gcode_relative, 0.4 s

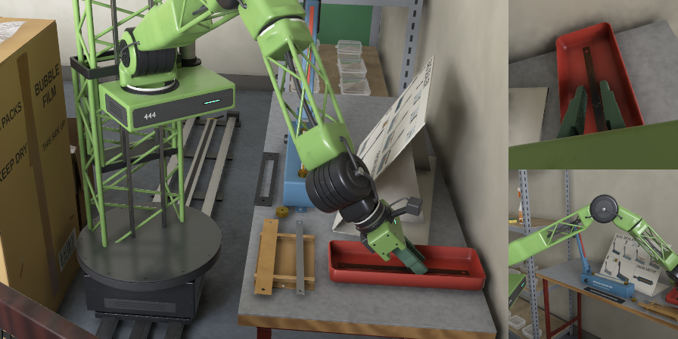R 1127 26 10, 44 56 -71, 78 -62 0, 24. Base. Camera 1802 -841 757, -72 51 -46, 57 82 2

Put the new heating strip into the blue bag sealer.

G91 G1 X0.0 Y0.0 Z18.4
